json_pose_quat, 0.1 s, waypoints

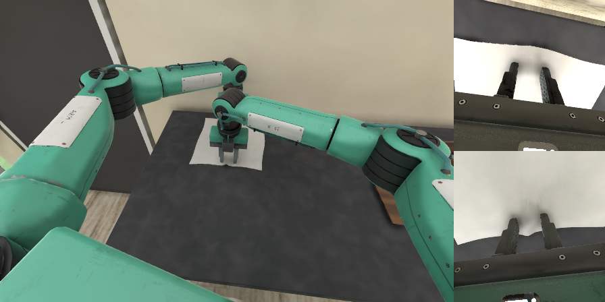R 558 179 14, -1 1 -100, 25 -97 -1, 33. L 747 231 13, 1 0 -100, 24 -97 0, 33. Base. Head 20 46. Camera 131 29 521, 65 24 -72, 34 -94 0
{"right": {"position": [0.558, 0.179, 0.014], "rotation": [0.005, -0.992, -0.127, 0.002], "gripper": 0.033}, "left": {"position": [0.747, 0.231, 0.013], "rotation": [0.000, -0.993, -0.122, -0.004], "gripper": 0.033}, "base": [0.000, 0.000, 0.000], "head": [0.350, 0.800]}

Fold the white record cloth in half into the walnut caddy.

{"right": {"position": [0.558, 0.180, 0.013], "rotation": [0.007, -0.992, -0.126, 0.003], "gripper": 0.030}, "left": {"position": [0.747, 0.231, 0.012], "rotation": [0.000, -0.993, -0.119, -0.004], "gripper": 0.030}, "head": [0.347, 0.800]}
